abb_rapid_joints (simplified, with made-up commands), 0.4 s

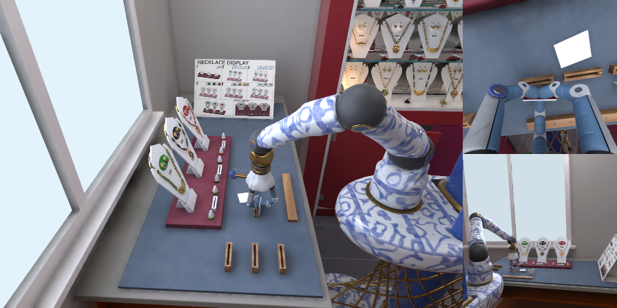R joints -41 51 -58 116 60 50 78, 470 -28 895, 0 0 -100, -65 -76 0, 1, tips 0 -8 132, 6 2 132, -9 6 133. Torso joints 585. Base. Camera 520 736 1602, 5 -83 -55, -100 -5 -1
MoveAbsJ [-41.2,51.1,-58.1,116.1,59.8,49.8,78.3], v10, fine, tool0;
g_MoveTo 0.7;
Set_thumb [0.0,-7.8,132.4];
Set_index [6.1,2.1,131.9];
Set_middle [-9.4,5.6,132.9];
Set_torso [584.6];
Set_base [0.0,0.0,0.0];

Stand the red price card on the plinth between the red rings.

MoveAbsJ [-42.3,47.9,-60.9,115.8,55.8,52.2,78.4], v80, fine, tool0;
g_MoveTo 0.0;
Set_thumb [0.0,-0.8,126.8];
Set_index [-4.6,-2.6,124.0];
Set_middle [1.8,-1.4,124.1];
Set_base [0.0,0.1,0.0];
